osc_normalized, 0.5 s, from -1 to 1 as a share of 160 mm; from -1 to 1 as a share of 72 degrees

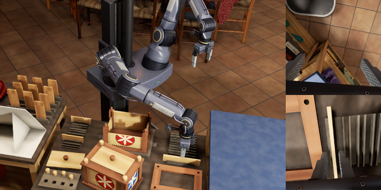R 645 -179 80, 0 0 -100, -66 75 0, 21. L 332 240 282, 0 0 -100, 0 100 0, 110. Base. Camera 1396 -1118 1350, -59 52 -62, 63 77 4

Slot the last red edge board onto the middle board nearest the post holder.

[-0.001, 0.000, -0.251, 0.000, 0.000, 0.000, 0.62, 0.000, 0.000, 0.000, 0.000, 0.000, 0.000, -1.00, 0.000, 0.000, 0.000]
